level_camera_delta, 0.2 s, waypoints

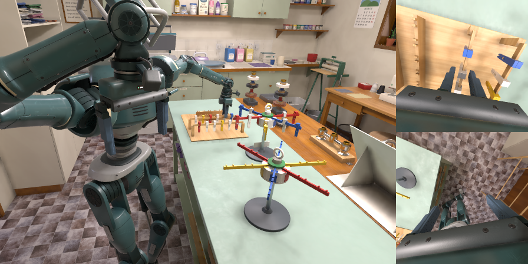R -113 221 427, -1 100 0, -69 0 -72, 110. L 190 576 1459, 0 100 0, 21 0 -98, 32. Base. Camera 1511, 1 44 90, 100 -3 0

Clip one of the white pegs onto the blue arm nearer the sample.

R500500500 L500502500500500500500
